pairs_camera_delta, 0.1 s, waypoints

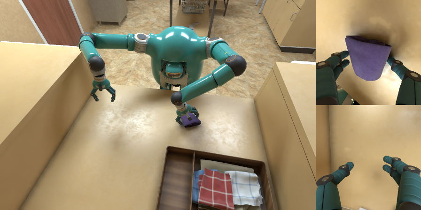R -309 -36 954, -7 69 72, 99 -5 15, 69, tips 0 -44 146, 12 43 147, -12 42 147. L 189 85 1016, 38 50 78, -86 49 10, 90, tips 0 54 145, 12 -53 147, -12 -54 147. Base. Camera 878, -5 -64 -77

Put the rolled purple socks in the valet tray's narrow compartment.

R: position x=+0 y=-1 z=-1 rotation rx=-0.5 ry=+0.3 rz=-0.5 grip=+1 thumb thumb_x=+0 thumb_y=+0 thumb_z=+0 index index_x=+0 index_y=+0 index_z=+0 middle middle_x=+0 middle_y=+0 middle_z=+0 | L: position x=+3 y=+3 z=+4 rotation rx=+0.2 ry=+0.4 rz=-0.4 grip=-7 thumb thumb_x=+0 thumb_y=-2 thumb_z=+0 index index_x=+0 index_y=+4 index_z=+0 middle middle_x=+0 middle_y=+4 middle_z=+0
